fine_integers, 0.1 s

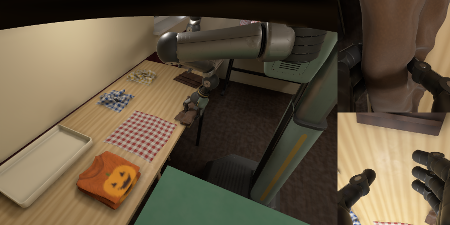R 529 -165 922, 15 -1 -99, -99 3 -15, 48, tips 0 -34 145, 23 32 146, 0 32 147, -23 32 146. L 393 73 788, 34 -1 -94, 94 0 34, 28, tips 0 24 144, 23 -21 146, 0 -22 146, -23 -21 146. Base. Camera 173 842 1446, 32 -70 -64, -91 -42 1
52932,-16470,92184,-21155,21832,-1658,4838,0,-3390,14500,2303,3219,14634,0,3218,14653,-2303,3232,14650,39315,7337,78801,20319,20266,3404,2766,0,2362,14412,2303,-2145,14599,0,-2174,14575,-2303,-2071,14576,0,0,0

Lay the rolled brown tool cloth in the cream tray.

52944,-16451,92180,-21156,21834,-1660,4887,0,-3399,14504,2303,3199,14636,0,3210,14654,-2303,3196,14651,39256,7337,78754,20323,20254,3484,2610,0,2164,14412,2303,-2118,14654,0,-2097,14567,-2303,-1956,14577,-1,-2,0
